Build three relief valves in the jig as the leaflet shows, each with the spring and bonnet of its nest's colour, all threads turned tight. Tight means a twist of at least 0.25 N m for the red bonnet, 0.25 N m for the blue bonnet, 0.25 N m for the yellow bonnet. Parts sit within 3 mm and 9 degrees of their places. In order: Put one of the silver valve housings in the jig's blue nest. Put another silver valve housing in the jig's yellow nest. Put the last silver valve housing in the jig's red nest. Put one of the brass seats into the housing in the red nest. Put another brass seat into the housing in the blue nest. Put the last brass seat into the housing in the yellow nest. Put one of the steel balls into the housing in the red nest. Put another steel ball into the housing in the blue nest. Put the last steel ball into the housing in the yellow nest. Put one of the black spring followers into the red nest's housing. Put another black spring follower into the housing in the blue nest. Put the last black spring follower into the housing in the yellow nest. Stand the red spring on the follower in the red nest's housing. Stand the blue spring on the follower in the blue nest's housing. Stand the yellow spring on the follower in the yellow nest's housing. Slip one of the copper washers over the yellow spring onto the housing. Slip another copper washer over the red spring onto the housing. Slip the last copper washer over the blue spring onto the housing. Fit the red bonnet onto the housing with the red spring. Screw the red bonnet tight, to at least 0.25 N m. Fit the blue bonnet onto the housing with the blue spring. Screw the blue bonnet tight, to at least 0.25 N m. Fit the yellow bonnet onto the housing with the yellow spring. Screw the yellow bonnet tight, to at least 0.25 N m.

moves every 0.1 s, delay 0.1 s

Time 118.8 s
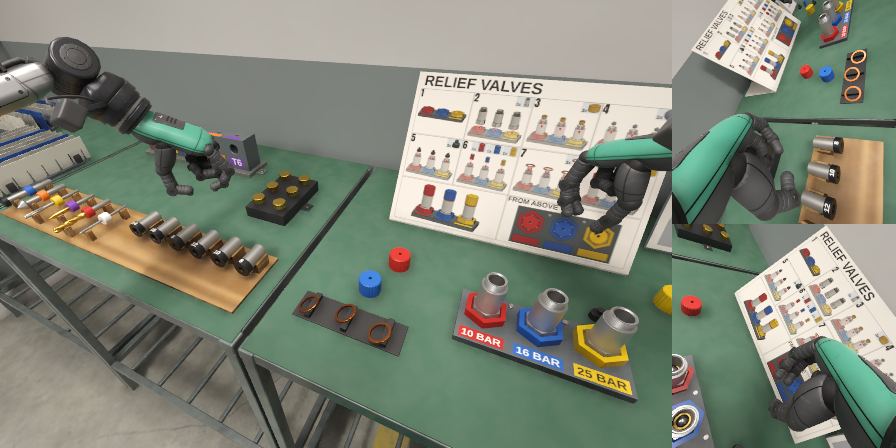C539 R579569341499600501473499596024t515527624i524566625m506566625r490540566l479539559e618522239 L437568359501600501405501470013t517473607i517433608m506457574r490459566l478460559e383529277 E514530

E384502
E394502
E422502
hold
hold
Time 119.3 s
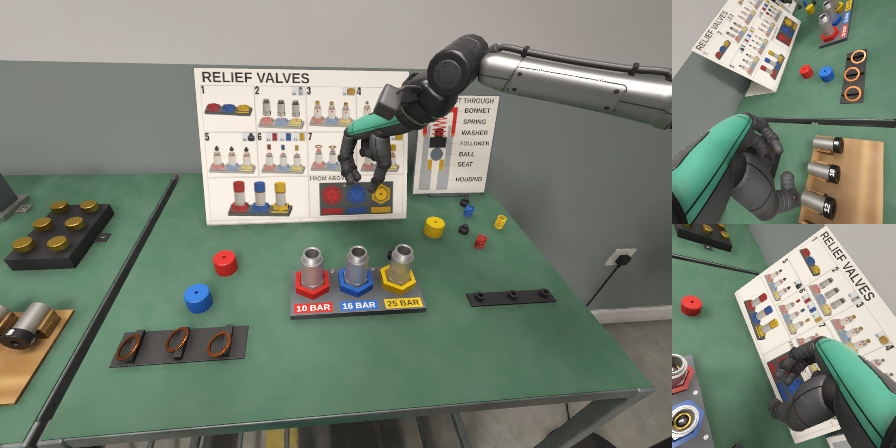C539 R508569366498600500427499568024t515527624i524566625m506566625r490540566l479539559e594522300 L377568308500600501434501425013t517473607i517433608m506457574r490459566l478460559e374529210 E482531

hold
hold
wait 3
Rt500499501i499502501
Rt500492502i499511503m499492495
Rt500478502i497524502m499480478
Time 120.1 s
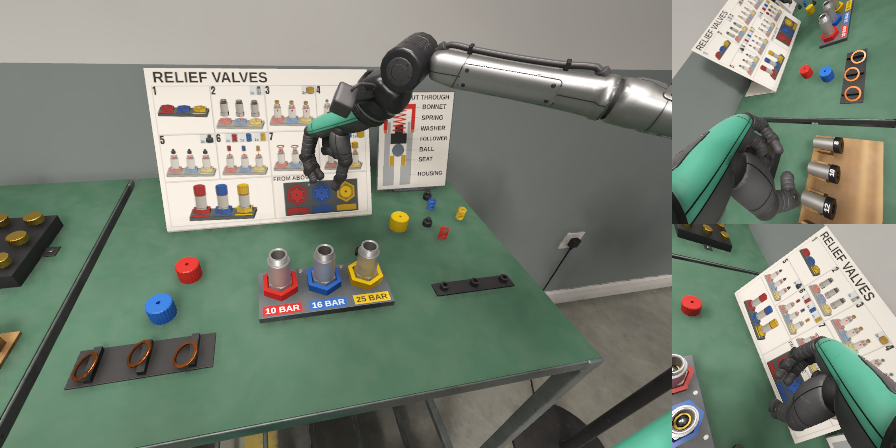C539 R499569366498600500423499563025t515526625i524568626m506566625r490540566l479539559e589522306 L372568300500600501439501421013t517473607i517433608m506457574r490459566l478460559e375529202 E478531

Rt500468500i496532499m500478461
Rt500470497i493527496m502489460
Ri494515496
Rm500500489
hold
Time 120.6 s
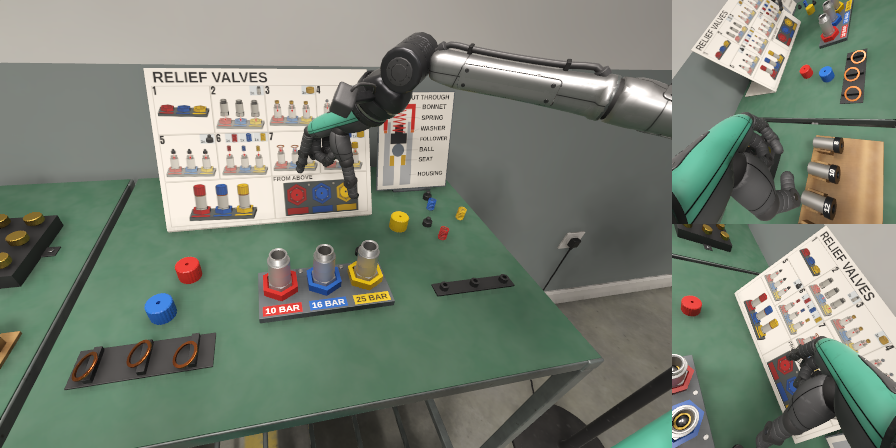C539 R499569366498600500423499563070t514490624i516605624m506544577r490540566l479539559e589522306 L372568300500600501439501421013t517473607i517433608m506457574r490459566l478460559e375529202 E478531

Rt501499500
R505502502t501504501i500495501m500500499
R516508506500499500500t500510501i500490502
R528513510500498500500t500513501i500488501
R536516513t500512500i500487500
